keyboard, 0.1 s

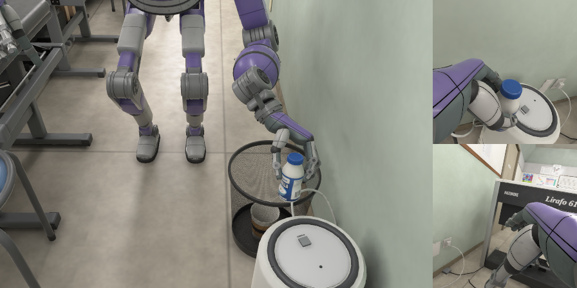R -324 296 581, 53 73 -43, 9 -56 -82, 96, tips 15 -12 123, 21 106 124, 4 106 125, -13 107 122. L 170 547 556, -10 62 -78, -99 0 13, 37, tips 16 -20 124, 21 -71 125, 4 -72 126, -12 -66 122. Camera 1008, 1 64 77, 100 -2 0

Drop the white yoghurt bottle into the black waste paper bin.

L> d4 f9 w20 i1 x15
